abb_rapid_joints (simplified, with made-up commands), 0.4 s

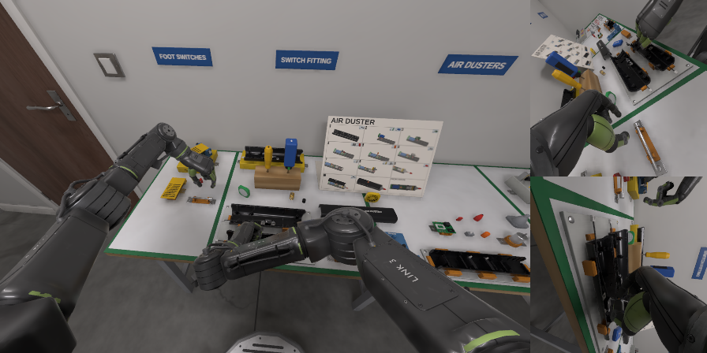R joints 63 -10 -109 88 20 -115 69, 395 42 53, 22 -68 -71, 96 29 2, 0, tips 18 35 106, 19 54 108, 7 43 68, -10 41 61, -22 40 55. L joints 67 28 -53 35 94 -88 -91, 588 264 95, 0 1 -100, 2 100 1, 18, tips 15 -24 124, 15 -70 125, 6 -43 74, -10 -40 66, -22 -39 60. Torso joints 464. Base. Camera 106 9 635, 71 5 -70, 7 -100 0
T_ROB_R: MoveAbsJ [62.9,-9.7,-108.6,88.5,19.7,-114.5,68.5], v10, fine, tool0;
T_ROB_R: g_MoveTo 0.0;
T_ROB_R: Set_thumb [17.5,35.4,106.0];
T_ROB_R: Set_index [18.7,54.3,108.4];
T_ROB_R: Set_middle [6.6,43.4,68.4];
T_ROB_R: Set_ring [-9.8,40.8,61.1];
T_ROB_R: Set_little [-21.5,40.1,54.9];
T_ROB_L: MoveAbsJ [66.8,27.9,-52.7,35.0,93.7,-87.5,-91.4], v10, fine, tool0;
T_ROB_L: g_MoveTo 18.0;
T_ROB_L: Set_thumb [14.7,-23.9,123.9];
T_ROB_L: Set_index [15.4,-70.3,125.3];
T_ROB_L: Set_middle [6.1,-43.3,73.7];
T_ROB_L: Set_ring [-9.7,-40.0,66.0];
T_ROB_L: Set_little [-21.7,-38.6,59.6];
Set_torso [463.5];
Set_base [0.0,0.0,0.0];

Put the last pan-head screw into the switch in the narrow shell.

T_ROB_R: MoveAbsJ [62.8,-9.7,-108.7,88.1,19.5,-114.2,68.5], v10, fine, tool0;
T_ROB_R: g_MoveTo 0.1;
T_ROB_R: Set_thumb [17.7,38.2,105.5];
T_ROB_R: Set_index [19.0,51.8,107.2];
T_ROB_R: Set_middle [6.5,43.3,68.7];
T_ROB_R: Set_ring [-9.9,41.0,61.0];
T_ROB_R: Set_little [-21.2,40.1,54.8];
T_ROB_L: MoveAbsJ [66.7,27.8,-52.7,35.3,93.7,-87.5,-91.2], v10, fine, tool0;
T_ROB_L: g_MoveTo 18.2;
T_ROB_L: Set_thumb [14.8,-23.4,124.0];
T_ROB_L: Set_middle [6.0,-43.4,73.9];
T_ROB_L: Set_ring [-9.8,-39.9,65.9];
T_ROB_L: Set_little [-21.6,-38.6,59.7];
Set_base [0.0,0.1,0.0];
